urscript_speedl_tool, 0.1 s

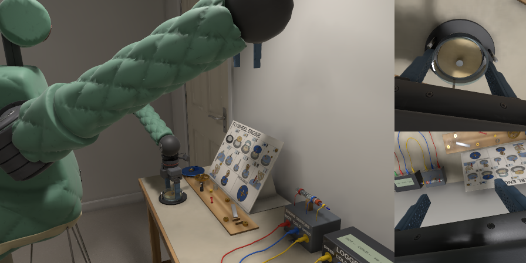R 160 55 1029, 0 100 0, -40 0 92, 110. L -131 585 1190, 0 100 0, 49 0 -87, 86. Base. Camera 615, -1 26 97, 100 5 0

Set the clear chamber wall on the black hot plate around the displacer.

speedl(in_tool([0.000, 0.000, 0.000, 0.00, 0.00, 0.00]), a=5) # right
rq_move(0) # right
speedl(in_tool([0.000, 0.000, 0.000, 0.00, -0.02, 0.00]), a=5) # left
rq_move(24) # left
set_base([0.000, 0.000, 0.00])
